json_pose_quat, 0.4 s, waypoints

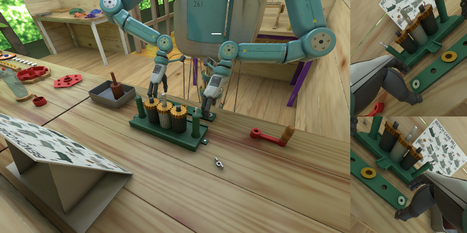R 367 -120 48, 0 0 -100, 100 0 0, 74, tips 15 2 125, 21 92 125, 4 92 126. L 367 127 48, 0 0 -100, -100 0 0, 75, tips 15 -2 124, 21 -92 126, 4 -92 125. Base. Camera 905 312 484, -64 -42 -64, -51 86 -7
{"right": {"position": [0.367, -0.120, 0.048], "rotation": [0.001, -0.705, -0.709, -0.002], "gripper": 0.074, "thumb": [0.015, 0.002, 0.125], "index": [0.021, 0.092, 0.125], "middle": [0.004, 0.092, 0.126]}, "left": {"position": [0.367, 0.127, 0.048], "rotation": [0.001, 0.708, -0.707, 0.000], "gripper": 0.075, "thumb": [0.015, -0.002, 0.124], "index": [0.021, -0.092, 0.126], "middle": [0.004, -0.092, 0.125]}, "base": [0.000, 0.000, 0.000]}

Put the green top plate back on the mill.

{"right": {"position": [0.368, -0.120, 0.040], "gripper": 0.070, "thumb": [0.015, 0.005, 0.125], "index": [0.021, 0.087, 0.125], "middle": [0.004, 0.087, 0.126]}, "left": {"position": [0.367, 0.127, 0.041], "gripper": 0.069, "thumb": [0.015, -0.008, 0.124], "index": [0.021, -0.089, 0.126], "middle": [0.004, -0.087, 0.125]}}
